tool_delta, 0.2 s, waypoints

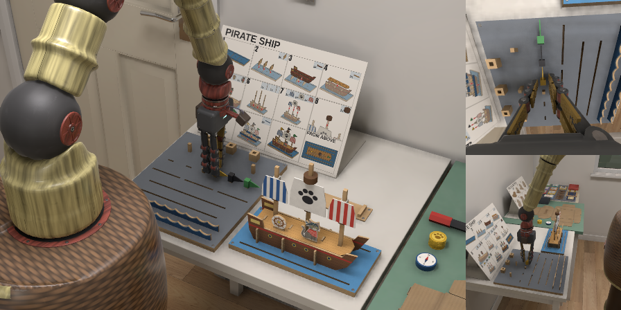R -63 1166 1551, -3 100 1, -52 -1 -86, 25. Base. Camera 1207, -1 59 81, 100 2 0

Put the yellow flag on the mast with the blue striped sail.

R500499513501499500500 B500500500
